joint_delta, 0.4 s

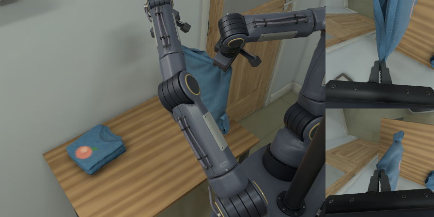R joints -59 11 -7 94 -40 103 45, 340 -117 507, 25 -45 -86, 0 88 -47, 4. L joints -24 55 36 30 -33 82 42, 603 -117 506, 26 -46 -85, 0 88 -47, 4. Torso joints 588. Base. Camera -76 630 1105, 50 -52 -69, -73 -68 -2

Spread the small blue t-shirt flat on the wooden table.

R502493498512492498498501 L498502500506501487508501 B500500500
